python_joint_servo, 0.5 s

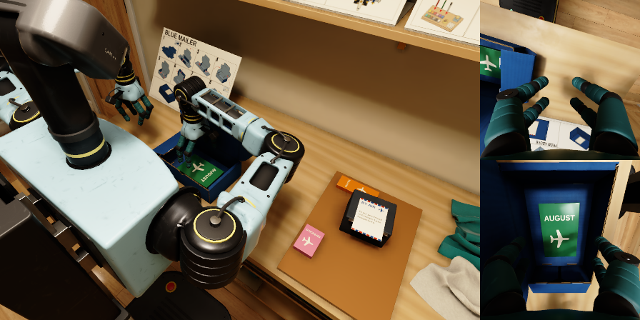R joints 79 -1 -82 87 -102 97 90, 383 102 106, 0 0 -100, -100 5 0, 99, tips 18 -58 131, 19 58 131, -19 58 131, -19 -58 131. L joints 103 90 -96 131 -85 96 145, 347 332 160, 0 0 -100, -23 97 0, 34, tips 18 25 131, 19 -25 131, -19 -25 131, -19 24 131. Torso joints 656. Base. Camera -70 -381 743, 57 40 -72, 59 -81 2
right.servo_j([1.376, -0.023, -1.440, 1.524, -1.774, 1.689, 1.570])
right.gripper.move(0.099)
right.move_thumb(0.018, -0.058, 0.131)
right.move_index(0.019, 0.058, 0.131)
right.move_middle(-0.019, 0.058, 0.131)
right.move_ring(-0.019, -0.058, 0.131)
left.servo_j([1.803, 1.563, -1.668, 2.284, -1.483, 1.672, 2.529])
left.gripper.move(0.034)
left.move_thumb(0.018, 0.025, 0.131)
left.move_index(0.019, -0.025, 0.131)
left.move_middle(-0.019, -0.025, 0.131)
left.move_ring(-0.019, 0.024, 0.131)
torso.move(0.656)
base.move(0.000, 0.000, 0.000)

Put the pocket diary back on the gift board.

right.servo_j([1.258, -0.026, -1.568, 1.463, -1.882, 1.543, 1.540])
right.gripper.move(0.102)
right.move_thumb(0.018, -0.059, 0.130)
right.move_index(0.019, 0.059, 0.131)
right.move_middle(-0.019, 0.059, 0.131)
right.move_ring(-0.019, -0.059, 0.131)
left.move_thumb(0.018, 0.024, 0.131)
